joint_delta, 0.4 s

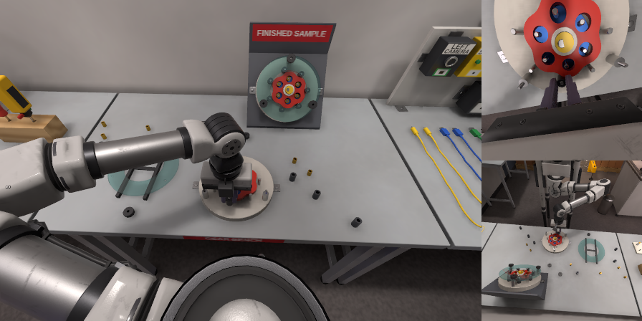R joints -81 105 89 142 80 79 -61, 534 47 50, 0 0 -100, 1 -100 0, 17. Torso joints 623. Base. Head 3 50. Camera 247 4 550, 64 3 -77, 5 -100 0

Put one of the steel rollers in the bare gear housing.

R501500502500502499499515 B500500500
